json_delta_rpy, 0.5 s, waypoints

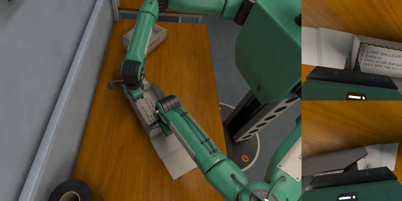R 621 -89 33, 0 0 -100, 22 -98 0, 0. L 529 88 15, 1 0 -100, 23 -97 0, 3. Base. Camera 684 395 789, -15 -52 -84, -97 24 3

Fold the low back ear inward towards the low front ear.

{"right": {"position": {"x": -36.6, "y": -40.5, "z": 38.3}, "rotation": {"roll": 0.0, "pitch": 0.0, "yaw": 0.4}, "grip": 0.14}, "left": {"position": {"x": 1.1, "y": 1.0, "z": -15.7}, "rotation": {"roll": 0.0, "pitch": 0.0, "yaw": 0.1}}, "base": {"forward": 0.0, "left": 0.1, "turn_left": 0.0}}
